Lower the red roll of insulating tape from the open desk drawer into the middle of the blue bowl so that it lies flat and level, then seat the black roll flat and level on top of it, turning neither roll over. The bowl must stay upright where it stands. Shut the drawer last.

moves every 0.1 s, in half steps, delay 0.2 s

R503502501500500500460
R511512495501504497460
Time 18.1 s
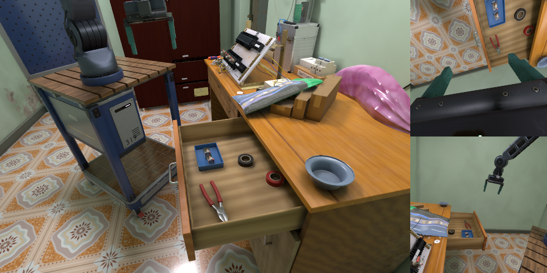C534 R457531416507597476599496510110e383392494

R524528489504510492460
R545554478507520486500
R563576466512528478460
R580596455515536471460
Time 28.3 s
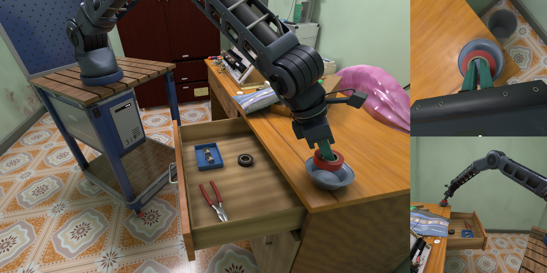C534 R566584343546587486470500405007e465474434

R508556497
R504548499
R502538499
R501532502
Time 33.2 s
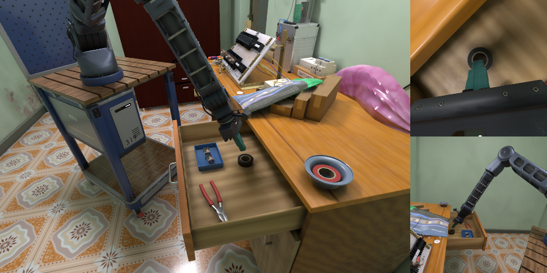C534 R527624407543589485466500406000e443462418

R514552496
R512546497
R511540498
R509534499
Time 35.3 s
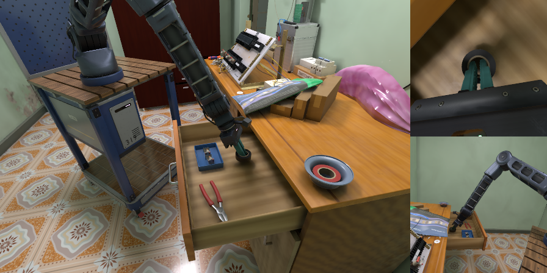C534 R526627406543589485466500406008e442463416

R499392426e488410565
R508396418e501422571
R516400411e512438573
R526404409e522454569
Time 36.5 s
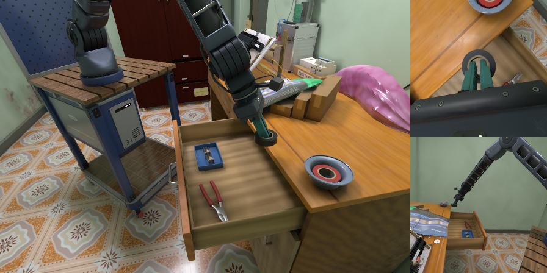C534 R538582364543589485466501406008e453446443

R599500418
R594512431
R583522448
R568526465
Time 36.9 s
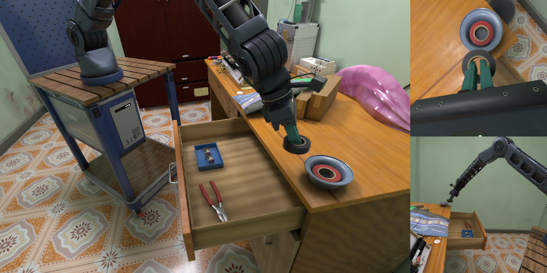C534 R554579349543589485466501406008e463462440

R552524478
R533518488
hold
hold
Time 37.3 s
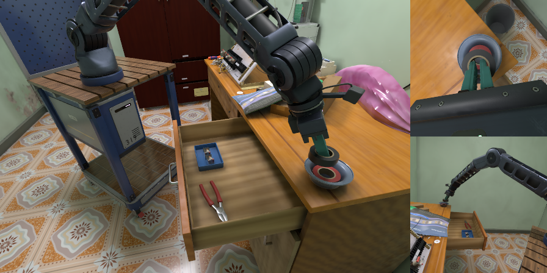C534 R565582343543589485466500406008e468473437

hold
hold
R508516497
R514528496
R514538496
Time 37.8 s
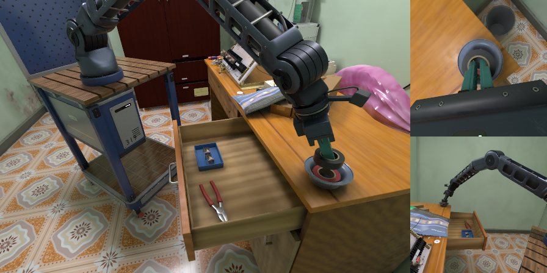C534 R566583343543589485466500406008e468474437

R511538498
R506532498
R503528501
R501526502
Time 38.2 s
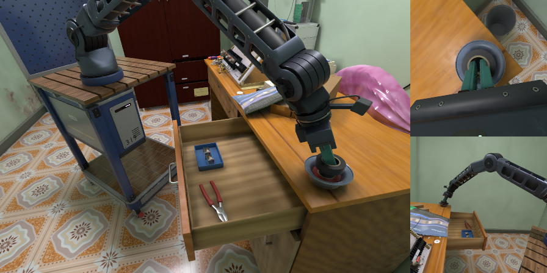C534 R568587342543589485466500406008e469478436

R501522502
R501518502
hold
hold
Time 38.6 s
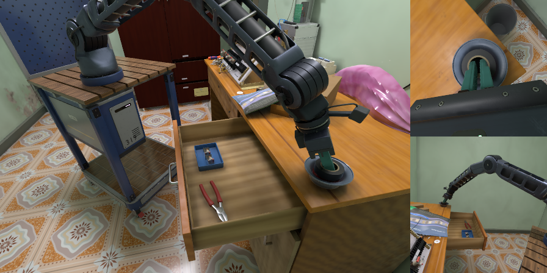C534 R568592342543589485466500406008e470481435

hold
R500504500498500501495
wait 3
R503504501
hold
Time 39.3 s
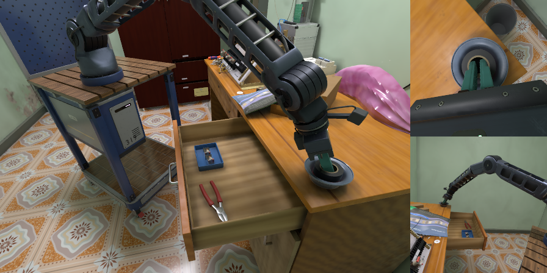C534 R568592342543589484466500406002e470481435

hold
hold
R499492503
R495476503
R489456505
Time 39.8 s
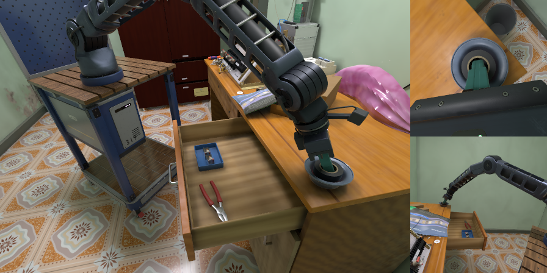C534 R568592342543589484466500406000e470481435

R481440508e480446506
R463438512500498500500e468430506
R437444520500494500500e453412502
R409464526502490499500
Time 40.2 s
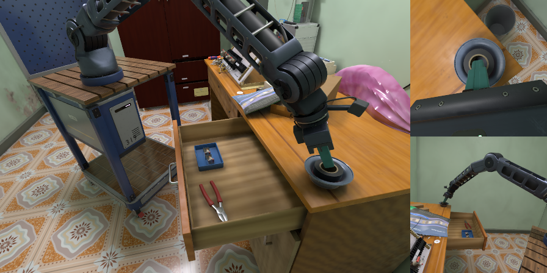C534 R566585343543589484466500406000e467473437

R387486531502488499500
R372502534502486499500
R367510537500486500500
R366512536500484500500
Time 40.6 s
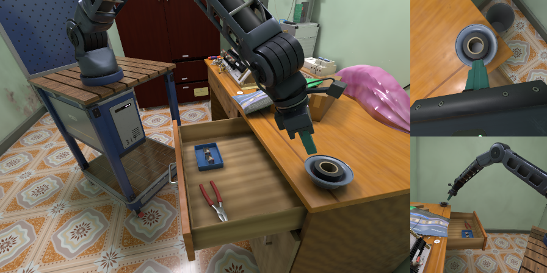C534 R551579346545589487471500404000e456457436

R366512536501484502500e396434458
R366512536502484499500e393442458
R366512536502484499500e390448457
R366514536502484499500
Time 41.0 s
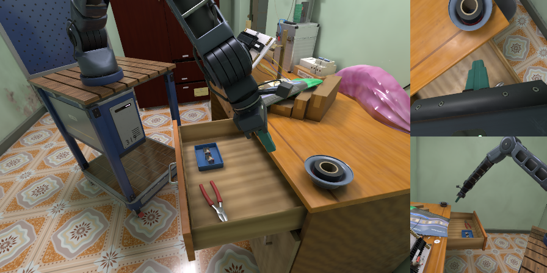C534 R528581352546588490479500402000e439444430

R366514536502484499500
R367518537502484499500
R367522537501484497500
R369528541501484497500
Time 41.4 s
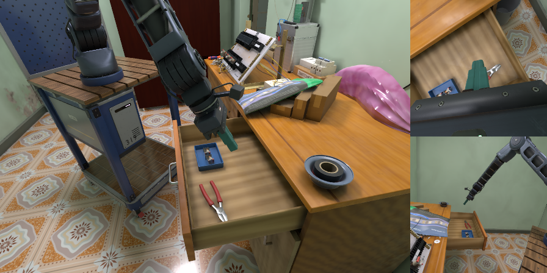C534 R505582358547588495488501401000e421436423

R370534542501484497500
R374542545501482497500e382502451
R378552547501482497500e381514446
R386564549501482497500
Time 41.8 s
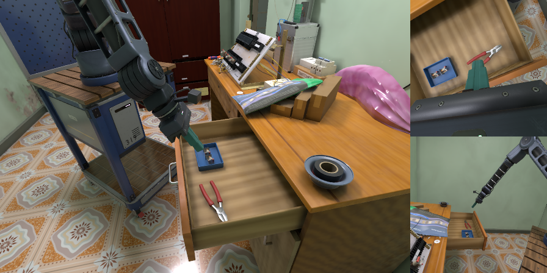C534 R483587364549587499497501400000e401434416

R394576550501482497500
R407586551499482496500
R421594552499484496500
R443594547499486496500
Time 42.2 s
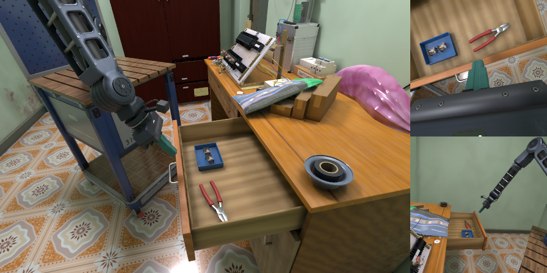C534 R466595371550586504506501400000e387437409

R468588542501488497500
R498576533499492498500
R525560527
R541544519500498500500
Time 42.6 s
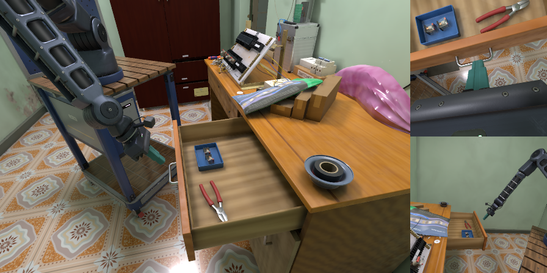C534 R455610378552585508515500401000e369450396

R545524514
R542512509
R538504506
R540502507
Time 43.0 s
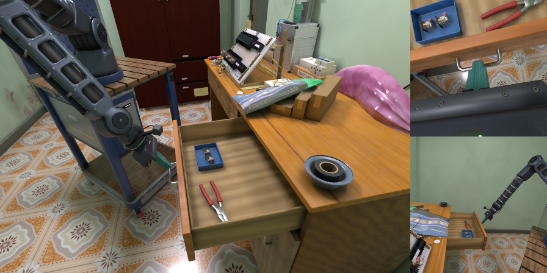C534 R461618382552585509517500402000e371460391

R546502508
R564502510
R585502516
R603502518e580510505
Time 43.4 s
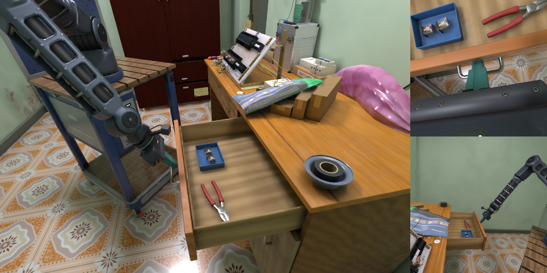C534 R465619383552585509517500401000e375460391

R616502520e592510509
R621500521e598510515
R624500521e599510516
R625500523e601510522
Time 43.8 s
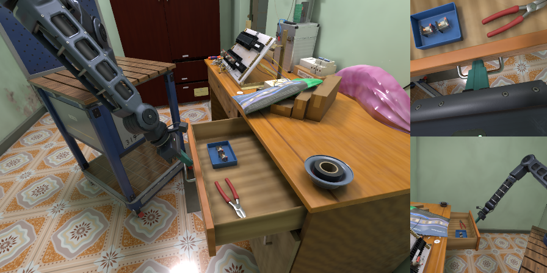C534 R482619385552585509517500401000e392461393

R625500523e601510527
R625500523e602510531
R624500524e602512536
R624500524e600512540
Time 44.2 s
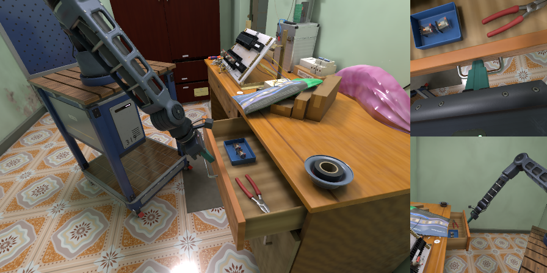C534 R499619388552585509517500401000e405462396

R621500524e597514542
R615502522e590514542
R602502521e578514539
R586502518e562514533
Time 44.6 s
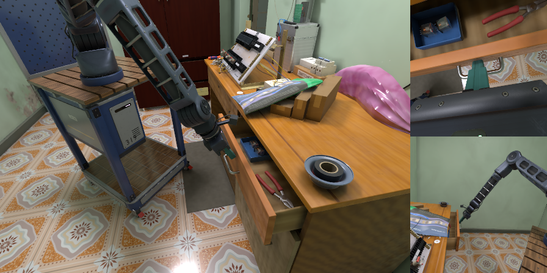C534 R520619392551585509517500401000e428463406

R569502514e547512524
R550502510e529510515
R532502508
hold
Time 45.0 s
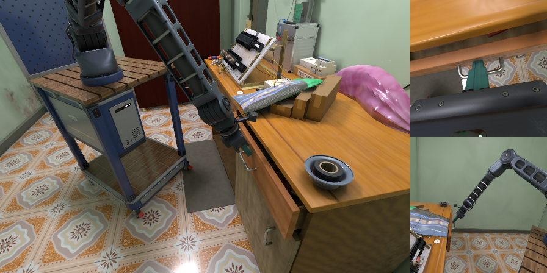C534 R532619394552585509517500401000e439464413

hold
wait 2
R512502504
R516502506
R518502505
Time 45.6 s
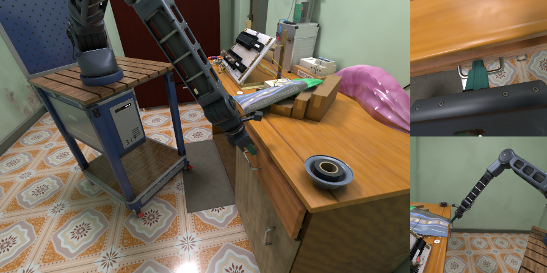C534 R534619395552585509517500401000e440464414

R516502506
R513502506
R512502504
R512502504
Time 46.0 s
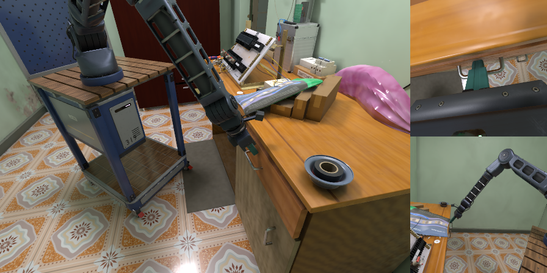C534 R536619395552585509517500401000e441465414

R512502504
R512502504
hold
R512502504
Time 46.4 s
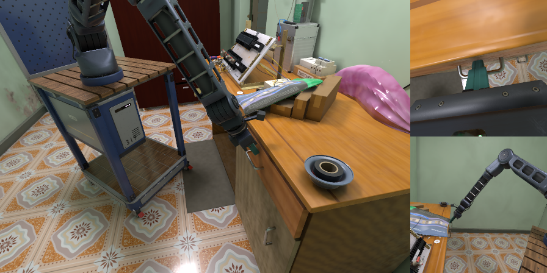C534 R537619395552585509517500401000e442465415

hold
R512502504
hold
R501502502500500500500
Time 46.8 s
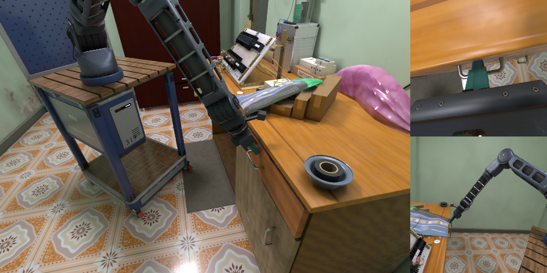C534 R537619395552585509517500401000e442465415

hold
hold
hold
hold
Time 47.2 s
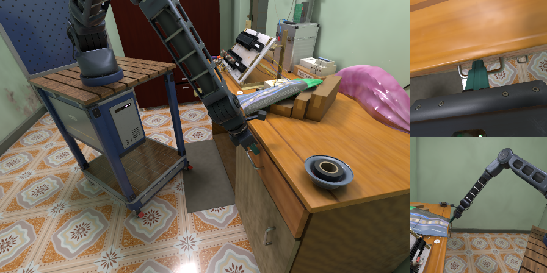C534 R537619395551585509517500401000e442465416

hold
R498502501499500498540
R482496498499500498540
R461488495499500498540
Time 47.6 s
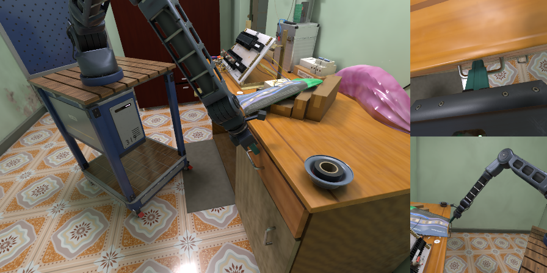C534 R537618395552585509517500401000e442465415

R435472488500500500540
R416458486500500500540
R409438485500498500540
R412426486500498500540
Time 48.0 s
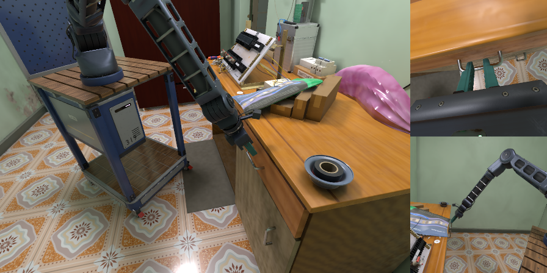C534 R530616394552585508517499401041e433461411

R424424490501500502540
R437430491501500502521e448428527
R452444493e462442525
R465458494e469458518
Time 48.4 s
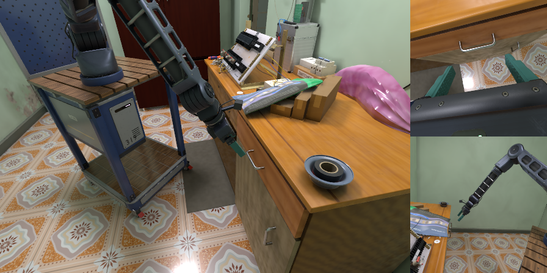C534 R516604392552585509517499401110e421448413

R481476496e479476509
Re487490502
hold
hold
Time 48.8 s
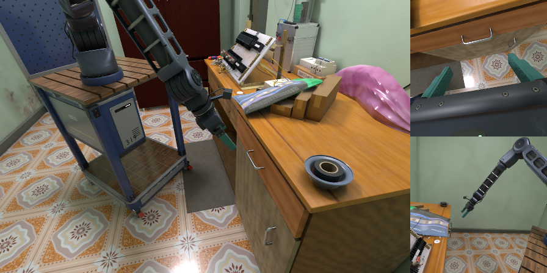C534 R510596390552585509517500402110e418442416

hold
hold
hold
hold
